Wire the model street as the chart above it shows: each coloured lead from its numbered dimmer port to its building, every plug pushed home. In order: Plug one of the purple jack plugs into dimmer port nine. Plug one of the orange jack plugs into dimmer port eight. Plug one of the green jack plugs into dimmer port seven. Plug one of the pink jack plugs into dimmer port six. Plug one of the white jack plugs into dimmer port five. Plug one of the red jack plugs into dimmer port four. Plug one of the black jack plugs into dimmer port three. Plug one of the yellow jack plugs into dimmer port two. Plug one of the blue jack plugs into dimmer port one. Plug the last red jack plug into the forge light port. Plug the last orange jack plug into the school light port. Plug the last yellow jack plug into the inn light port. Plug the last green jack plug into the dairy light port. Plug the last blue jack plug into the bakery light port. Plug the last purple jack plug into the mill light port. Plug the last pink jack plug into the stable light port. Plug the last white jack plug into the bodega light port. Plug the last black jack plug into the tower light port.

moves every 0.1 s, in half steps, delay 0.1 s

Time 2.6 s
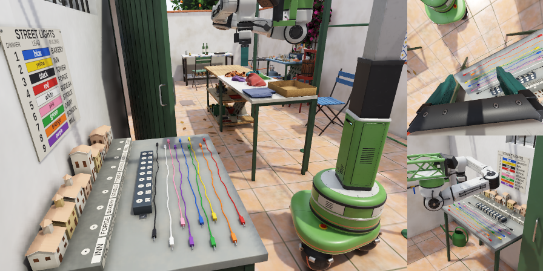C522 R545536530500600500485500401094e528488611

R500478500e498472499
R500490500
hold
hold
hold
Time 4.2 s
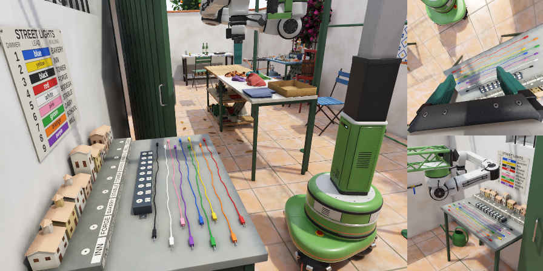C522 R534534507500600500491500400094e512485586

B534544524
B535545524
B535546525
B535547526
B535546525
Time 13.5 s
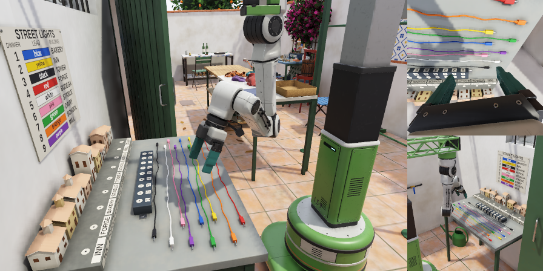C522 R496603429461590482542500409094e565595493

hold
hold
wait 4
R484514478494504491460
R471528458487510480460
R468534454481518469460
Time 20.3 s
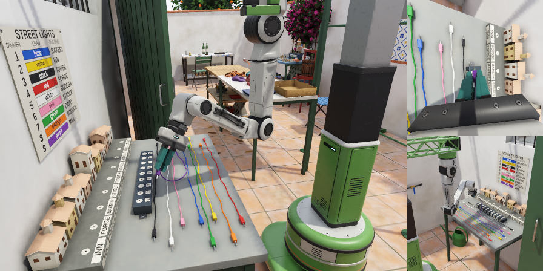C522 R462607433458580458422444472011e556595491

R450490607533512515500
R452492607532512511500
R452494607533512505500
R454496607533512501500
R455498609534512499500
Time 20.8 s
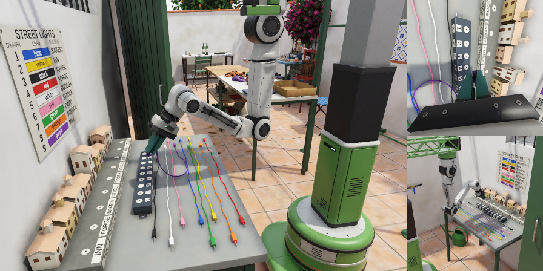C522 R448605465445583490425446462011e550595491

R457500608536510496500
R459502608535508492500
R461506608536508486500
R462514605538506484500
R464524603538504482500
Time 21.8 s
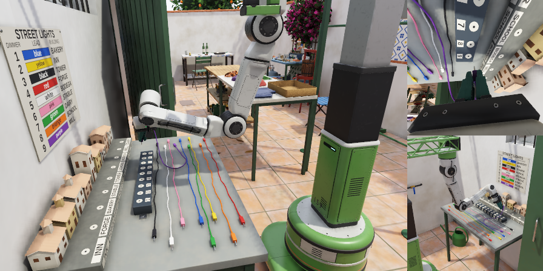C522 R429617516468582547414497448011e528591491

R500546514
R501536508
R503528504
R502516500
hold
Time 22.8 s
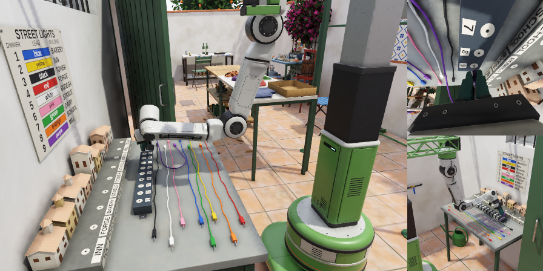C522 R429629519470582549415500448011e529591492

R500508500
R500510500
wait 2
R502504498
hold
R502506498
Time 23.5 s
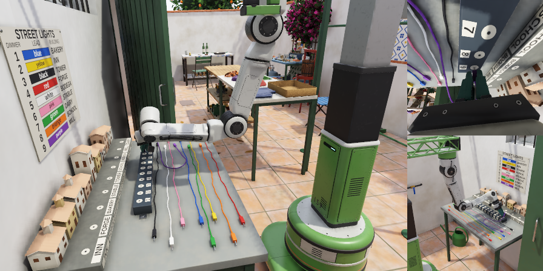C522 R429630519469581550415500448011e530591492

R502512498
R501520496
R501522496
R501524496
R503524495496498499500
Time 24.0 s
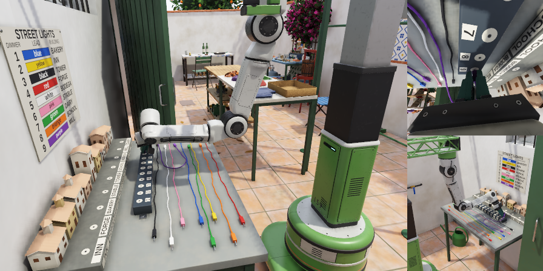C522 R429632519469580551415500448011e530591491

R504514497
R502508498
R502502498
R502500498
hold
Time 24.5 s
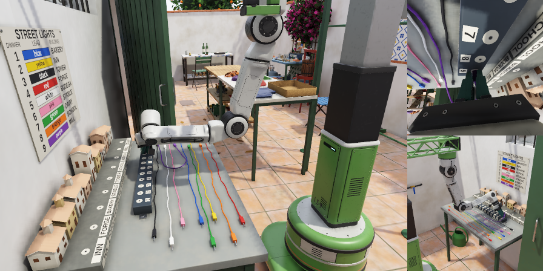C522 R429632519469581550415500447011e531592492

hold
R502500498498500498510
hold
hold
hold
hold
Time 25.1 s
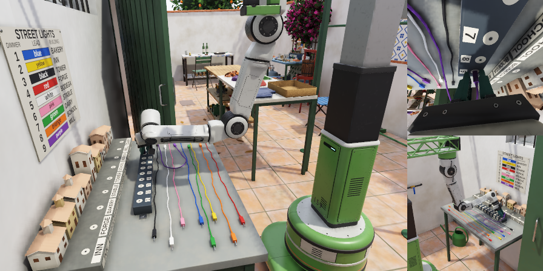C522 R430633518469581549415500447021e531592492

hold
R507500491
R518500473
R533500456
R552500443
R572504446
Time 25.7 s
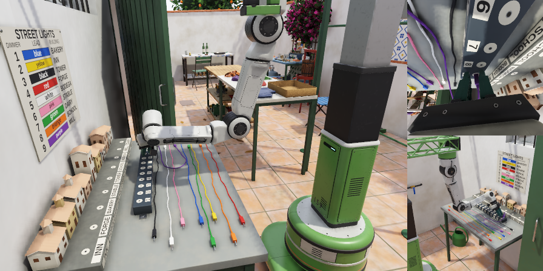C522 R435633512469581549415500447021e537593491

R592512457
R605516471
R610520478
R610516480
R610512480
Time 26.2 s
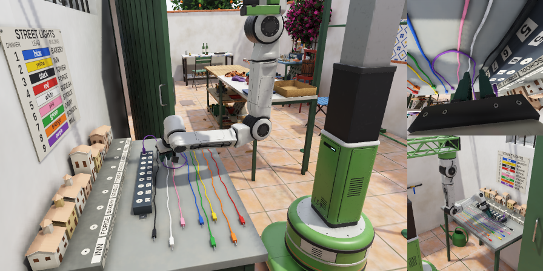C522 R461636502469581549415500447021e562595493

R608506481
R608500481
R591486475493502505500
R562468468477504518500
R540460459464502526500
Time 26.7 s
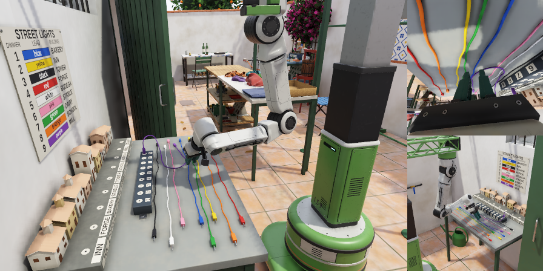C522 R487635496467582546415494448021e587590499

R533462454456500529500
R530468447452496526500
R531470438449492522500
R533470428448490516500
R534472420447488509500e548462535
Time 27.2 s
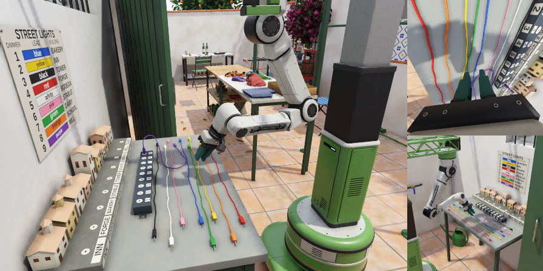C522 R496626482447584508422455457021e608579504

R532474412447484498500
R533478406448482490500
R534484399450482482500
R534488397453482475500e470518517
R532492396456484468500e455530507
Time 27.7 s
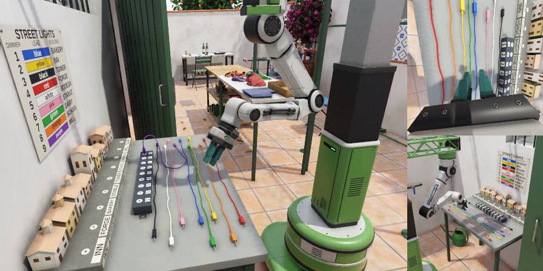C522 R504620460453581466423443471021e610576510

R530498396461486462500e446536490
R528504396465488457500
R526510397466490455500
R524520397468494452500
R524528395472496450500
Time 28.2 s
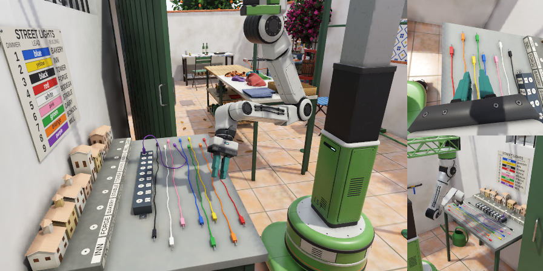C522 R512620432485574434409463480021e598584507

R521536401476498451500
R517544414479500457500
R514548433485502468500
R508548450493502483500
R505536469
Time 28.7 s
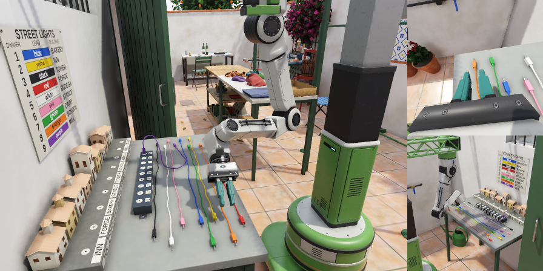C522 R518629408511559420401497484021e584590499

R500518488500500498500
hold
R500502502
hold
hold
R503504483
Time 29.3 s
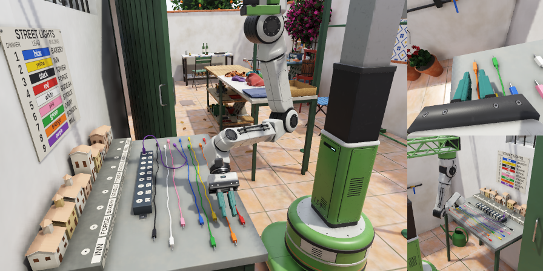C522 R518634404513557419401500484021e582591498

R506508465
R506514459
R505516465
R505518471
R504520477
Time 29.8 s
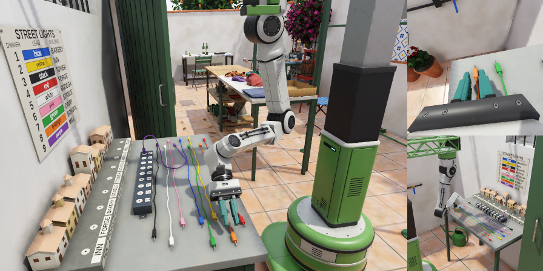C522 R520638396513557419401500484021e578592496

R504520485
R501518492
R499510496
hold
hold
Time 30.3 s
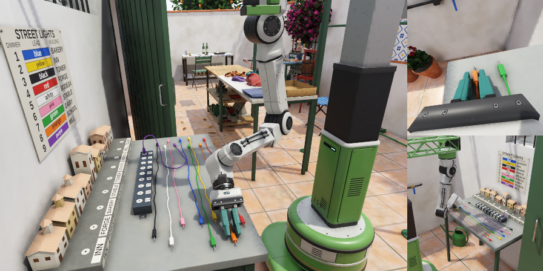C522 R520642393513557419401500484021e576593495

R500500500500498500479
hold
hold
hold
hold
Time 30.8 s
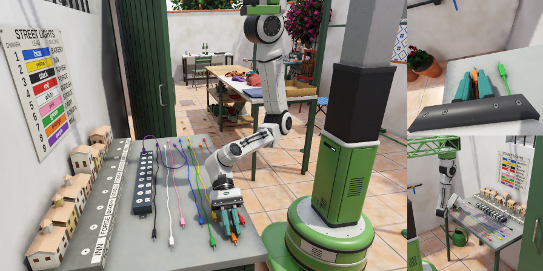C522 R520642393514557419401500483012e576593495

hold
hold
hold
R499466504503500506500
R494432511506498513500
R486410525514494526500
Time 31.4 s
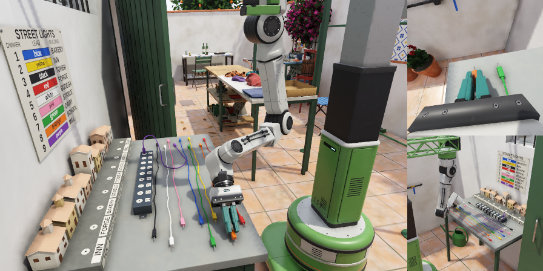C522 R520635394511560421402496483011e577593496

R475406536520490535500
R464410550524492539500
R453418562526492538500
R447428573528494536500
R440436581528494536500
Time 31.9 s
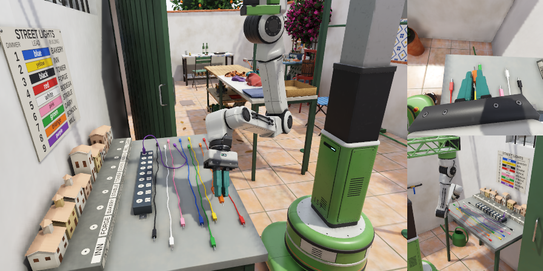C522 R510612408494576436409469472011e576593497

R435446585530494534500
R431454588531496531500
R427462591533498529500
R426470595533498527500
R426476597532498525500
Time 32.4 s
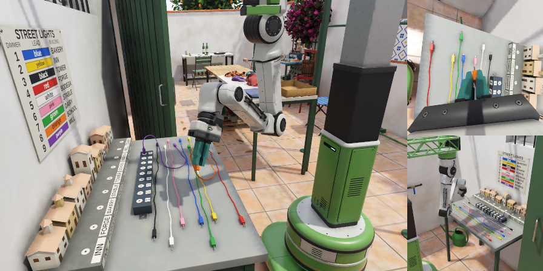C522 R491601432472586458422454458011e568594495

R424482597532498523500
R422488597534498521500
R422494597535498519500
R424498597535498515500
R424502597534500513500
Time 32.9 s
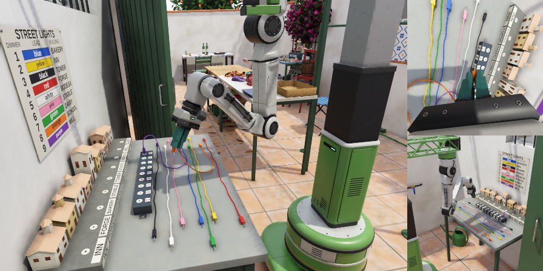C522 R471598458457589483431456442011e559595492

R426508595534498511500
R426512595534498509500
R426518595533496507500
R426524593535496504500
R429530590535494503500
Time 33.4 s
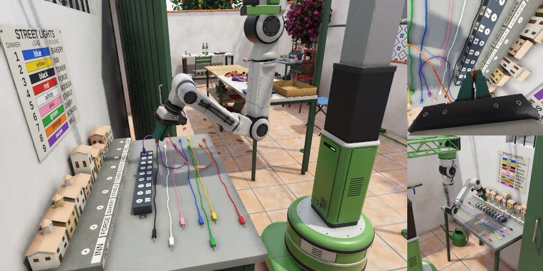C522 R453601480452587507435469430011e552595491

R431538588534494499500
R434548583532492497500
R441558574532490497500
R455560560526492496500
R467558544520494497500
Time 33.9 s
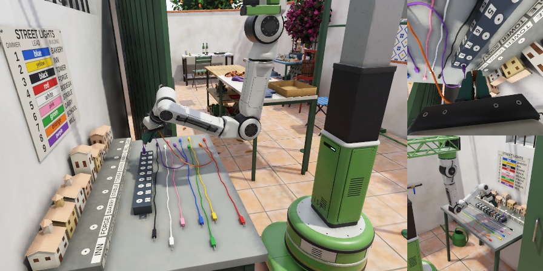C522 R435615503453583530441495420011e542594491

R476554528512496498500
R486550516
R493542507
R498532502
R500518500
